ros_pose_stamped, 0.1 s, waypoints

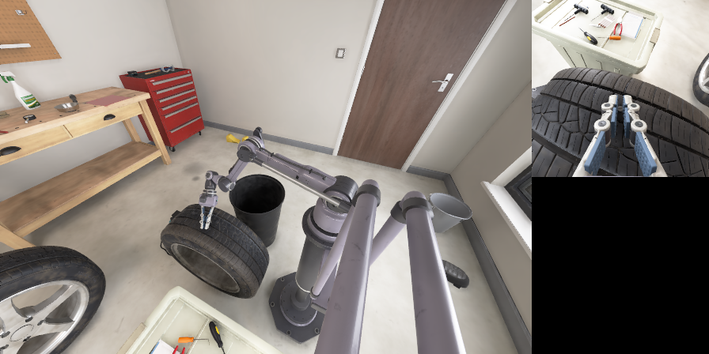R 516 77 673, -19 68 -71, 93 36 9, 7. Camera 36 403 1396, 33 -69 -64, -90 -43 0
pose: {position: {x: 0.5158, y: 0.0767, z: 0.6730}, orientation: {x: -0.508, y: -0.771, z: -0.249, w: 0.290}}
gripper: {position: 0.0072}

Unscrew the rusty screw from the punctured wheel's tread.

pose: {position: {x: 0.5167, y: 0.0780, z: 0.6629}, orientation: {x: -0.458, y: -0.820, z: -0.205, w: 0.275}}
gripper: {position: 0.0051}
